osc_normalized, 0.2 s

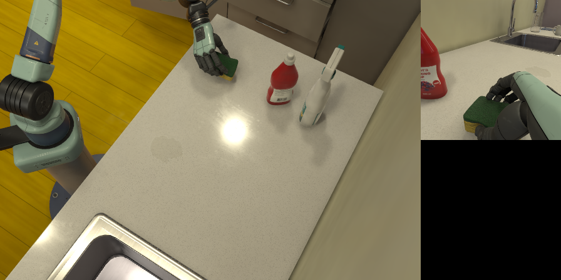R 621 -50 61, 46 -45 -77, -47 -85 22, 47, tips 17 15 124, 21 76 125, 4 78 125, -13 73 122, -28 74 109. Camera 357 -775 1100, 13 42 -90, 96 -29 0

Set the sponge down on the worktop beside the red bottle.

[0.021, 0.022, -0.096, 0.000, 0.000, 0.000, 0.33, 0.000, 0.000, 0.000, 0.000, 0.000, 0.000, 0.000, 0.000, 0.000, 0.000, 0.000, 0.000, 0.000, 0.000, 0.000]
